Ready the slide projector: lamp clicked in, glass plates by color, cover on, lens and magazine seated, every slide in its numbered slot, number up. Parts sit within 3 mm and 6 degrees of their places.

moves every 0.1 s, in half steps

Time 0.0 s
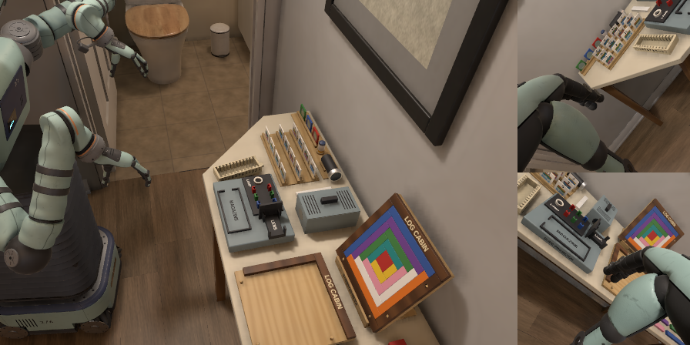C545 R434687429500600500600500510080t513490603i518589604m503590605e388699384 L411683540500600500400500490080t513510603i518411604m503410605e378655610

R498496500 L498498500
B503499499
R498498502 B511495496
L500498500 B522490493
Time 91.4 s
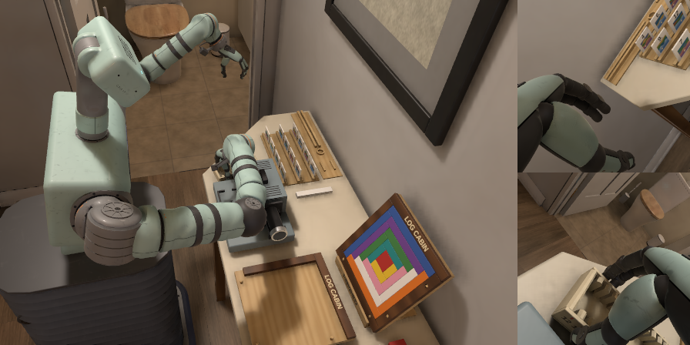C545 R487746499501600499458502591055t513506604i518574606m504573605e506691408 L491708585500600500400500499047t513491604i517431605m503431605e411699558

Rt500508500i500497500m500498500
Rt501524497i500487499m500493499
Rt503539491i499477497m500487498
Rt503541488i499474495m500485497
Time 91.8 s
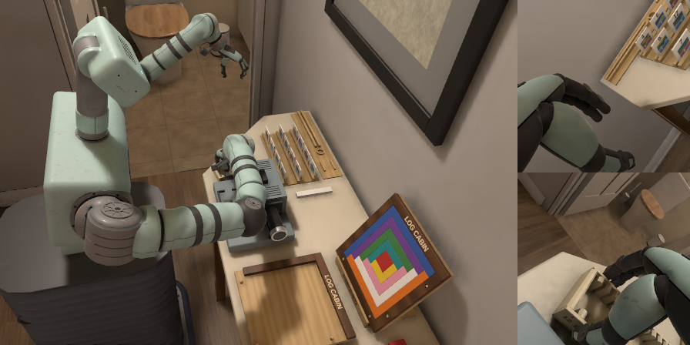C545 R487746499501600499458502591052t513508604i518573605m503573605e506691408 L491708585500600500400500499047t513491604i517431605m503431605e411699558

Rt504541488i499472495m500483497
R499492497
R499462497t504541487
R499428497500498500500t503541487
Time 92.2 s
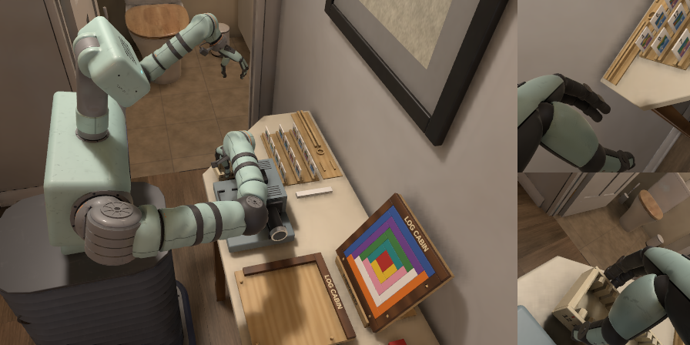C545 R487740499501600499458501591051t513508605i517572605m503573605e507690408 L491709585500600500400500499047t513491604i517431605m503431605e411699558

R497406496500488500500
R499398493499478497500
R502402486499470497500
R502408477498464499500
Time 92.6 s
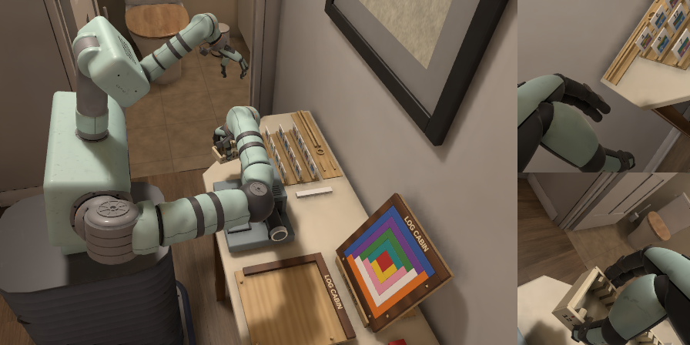C545 R487720497502600498442503582051t513509605i517573605m503573605e510678408 L491709585500600500400500499047t513491604i517431605m503431605e410699558

R507416461498462499500
R511426450499462497500
R510444445499462497500
R510462445498462499500
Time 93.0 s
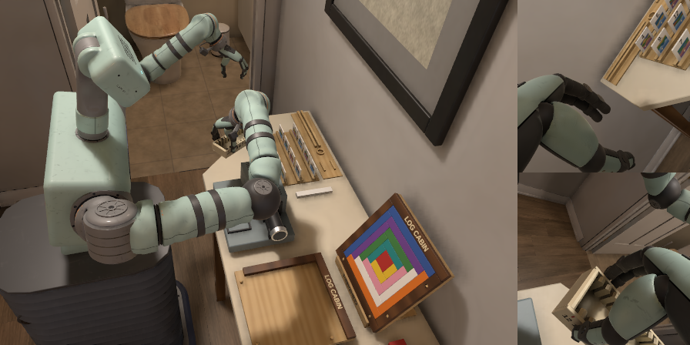C545 R490706487504600499421504562051t513509605i517573605m503573605e512671404 L491708585500600500400500499047t513491604i517431605m503431605e410699558

R513474440498462499500
R515480432498462499500
R517486422498462499500
R520492412498462499500
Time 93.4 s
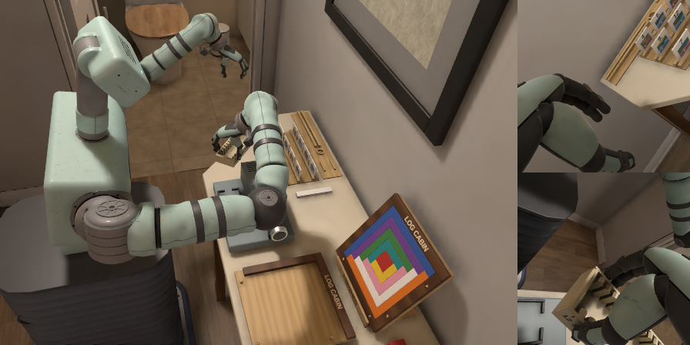C545 R493703474505600499409505540051t513509605i517573605m503573605e515670396 L491709585500600500400500499047t513491604i517431605m503431605e410699558

R520498406498462499500
R521502408498462499500
R516506424497462496500
R512516437497462496500
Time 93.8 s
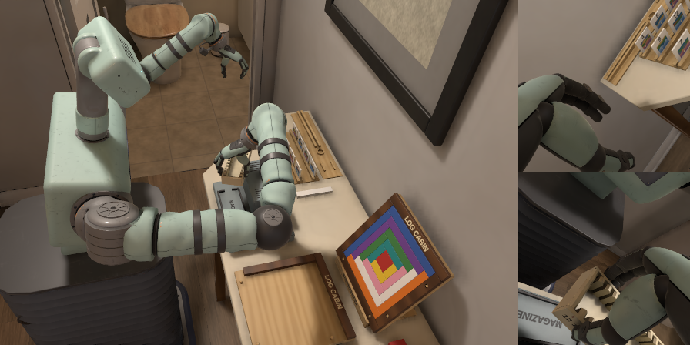C545 R498704454507600501401507509051t513509605i517573605m503573605e518670384 L491708584500600500400500499047t513491604i517431605m503431605e410699558

R512534442498462499500
R512554442498462499500t501541487
R511574454496462498500
R505586471496464498500
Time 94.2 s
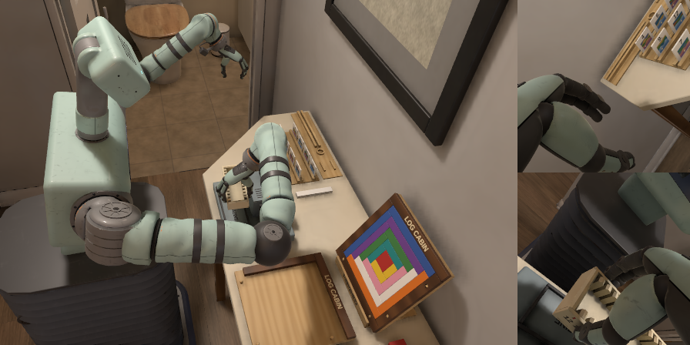C545 R500717444508600502402508481051t512509605i517572605m503573605e517676379 L491708584500600500400500499047t513491604i517431605m503431605e411699558

R500586487498478499500
R498574495501492498500
R497544496
hold
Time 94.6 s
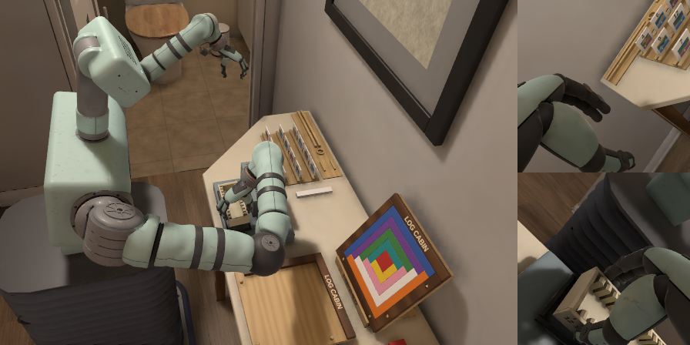C545 R500731443508600502404509474051t511509605i517572605m503573606e515686379 L491708585500600500400500499047t513491604i517431605m503431605e410699558

hold
hold
R501502498500502500500
R502508496
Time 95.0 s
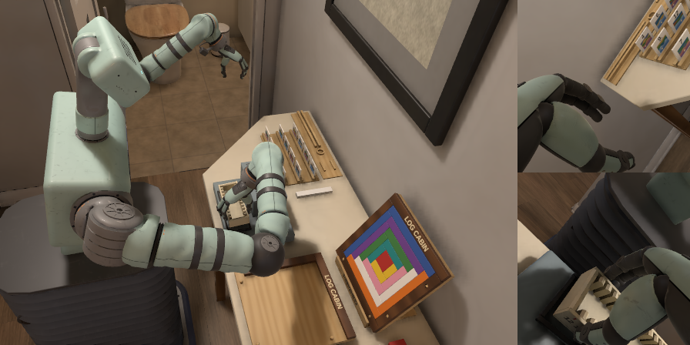C545 R501731443508600502404509475051t511509605i517572605m503573606e515687379 L491708585500600500400500499047t513491604i517431605m503431605e411699558

R500510496500502500500t505541487m501483496
R499508497
R495504502
R491502505
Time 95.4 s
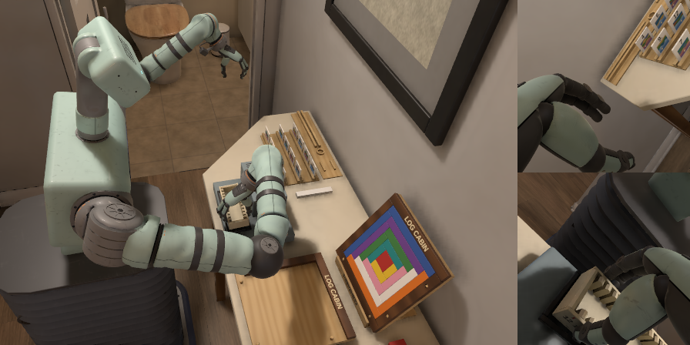C545 R500734444508600501403509476051t512509605i517572605m504573605e515688379 L491708585500600500400500499047t513491604i517431605m503431605e411699558

R495504502501500503500
R499506497504500506500
R500508496505502509500
R500508496505502509500
